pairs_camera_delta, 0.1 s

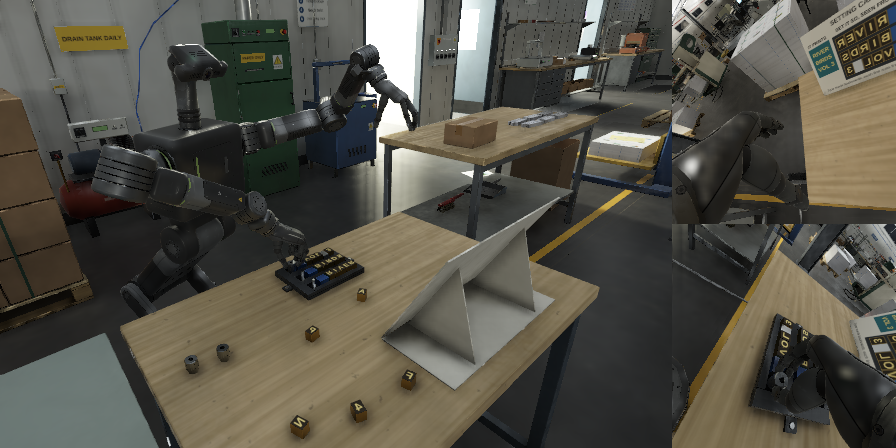R -127 107 1124, 3 90 43, 88 -22 42, 17, tips 15 31 124, 24 62 125, 6 62 125, -10 43 56, -22 42 51. L 180 -308 1245, 4 90 43, -88 -17 45, 96, tips 15 12 123, 21 -106 124, 4 -106 125, -13 -107 122, -28 -104 102. Base. Camera 612, -4 -91 -42

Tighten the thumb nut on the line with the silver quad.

R: position x=+0 y=+0 z=+0 rotation rx=+0.6 ry=+15.8 rz=+7.5 grip=-15 thumb thumb_x=+3 thumb_y=+21 thumb_z=-8 index index_x=-2 index_y=-10 index_z=-4 middle middle_x=+0 middle_y=-11 middle_z=-5 ring ring_x=+0 ring_y=+0 ring_z=+0 little little_x=+0 little_y=+0 little_z=+0 | L: position x=+0 y=+0 z=+1 | base forward=+0 left=+0 turn_left=+0.0
